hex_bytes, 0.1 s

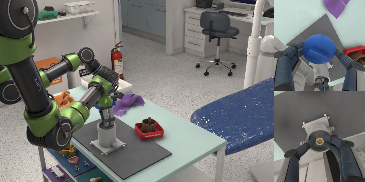R -144 682 1173, 4 100 -4, 43 -5 -90, 20, tips 0 -19 145, 12 18 146, -12 18 147. L -169 665 1340, 0 100 0, 100 0 -2, 78, tips 0 48 145, 12 -47 146, -12 -48 147. Base. Camera 1665, -1 42 91, 100 3 0

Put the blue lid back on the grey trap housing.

8028147978008008008D180076D7FF8008648008008628008008008008008008007F6800800800800800800800800800800800800
